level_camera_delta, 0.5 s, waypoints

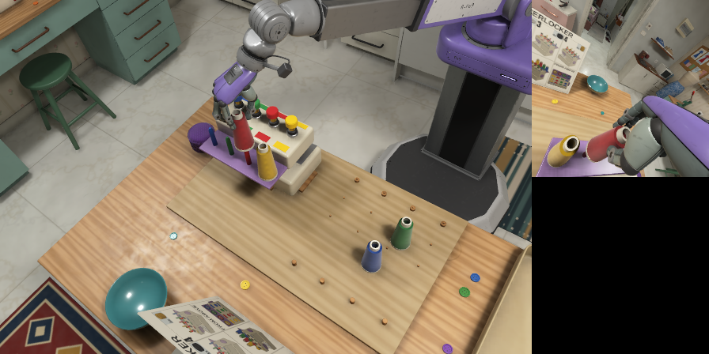R -144 705 666, 0 100 0, -90 0 -44, 28, tips 15 25 122, 24 67 123, 5 68 123, -8 29 64, -17 31 56. Base. Camera 1037, -9 81 58, 99 11 0

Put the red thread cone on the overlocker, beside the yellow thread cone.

R500509500500500502485t503523492i498487497m501490497r500499499l501500501 B500500500
